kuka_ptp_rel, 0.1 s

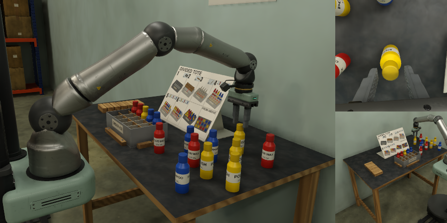R joints 18 50 19 62 -15 70 0, 694 -95 126, 0 0 -100, 0 100 0, 42. Torso joints 522. Base. Camera -97 -867 482, 50 82 -28, 86 -52 1

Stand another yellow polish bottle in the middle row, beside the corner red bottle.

PTP_REL {A1 0.01, A2 -0.03, A3 -0.04, A4 0.47, A5 -0.01, A6 -0.46, A7 0.09}
